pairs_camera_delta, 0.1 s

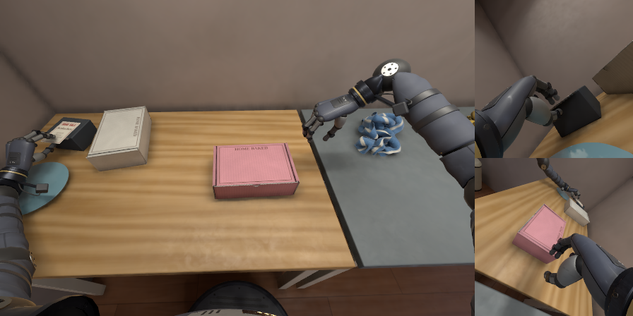R 249 -64 584, -9 64 76, -99 -1 -10, 37, tips 15 21 124, 24 73 125, 6 73 125, -10 40 66, -21 39 60. L -670 -59 679, -5 -41 91, -6 91 41, 16, tips 15 -31 124, 24 -63 125, 7 -61 125, -10 -40 66, -21 -39 59. Base. Head 3 50. Camera 560, 0 -64 -77

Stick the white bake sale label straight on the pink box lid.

R: position x=+0 y=+0 z=-1 rotation rx=+0.1 ry=+0.0 rz=+0.0 grip=-1 thumb thumb_x=+0 thumb_y=+0 thumb_z=+0 middle middle_x=+0 middle_y=+0 middle_z=+0 ring ring_x=+0 ring_y=+0 ring_z=+0 little little_x=+1 little_y=-1 little_z=-1 | L: position x=+0 y=-2 z=+2 grip=-8 thumb thumb_x=+0 thumb_y=-4 thumb_z=+0 index index_x=+0 index_y=+5 index_z=+0 middle middle_x=+0 middle_y=+5 middle_z=+0 ring ring_x=+0 ring_y=+0 ring_z=+0 little little_x=+0 little_y=+0 little_z=+0 | base forward=+0 left=+0 turn_left=+0.0
